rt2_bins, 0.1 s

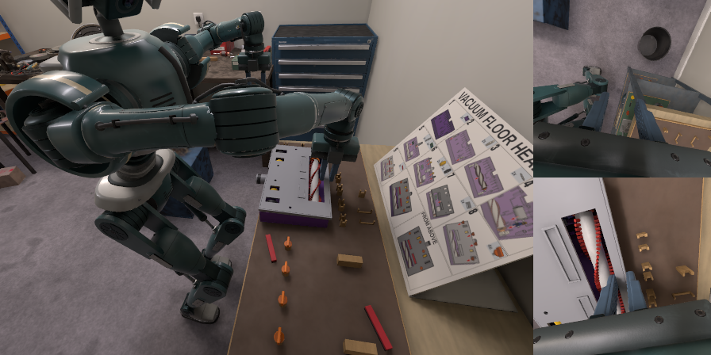R 513 -12 63, -6 -1 -100, 100 -2 -6, 15. L 260 346 165, 0 1 -100, 100 0 0, 40. Base. Camera 430 -528 507, -13 74 -66, 99 13 -4

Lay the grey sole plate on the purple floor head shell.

0 128 128 128 128 128 128 255 128 128 128 128 128 128 163 128 128 128
